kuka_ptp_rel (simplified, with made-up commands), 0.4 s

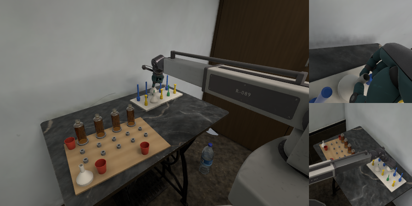R joints -5 87 256 -20 -56 50, 893 35 80, 6 14 -99, 81 -59 -3, 0, tips 18 35 104, 19 58 104, 7 33 73, -8 29 66, -16 31 58. Torso joints 561. Base. Camera -5 488 499, 78 -40 -48, -45 -89 1

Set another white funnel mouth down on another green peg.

PTP_REL {A1 0.02, A2 -1.11, A3 1.0, A4 -0.25, A5 1.05, A6 0.44}
GRIP(0.1)
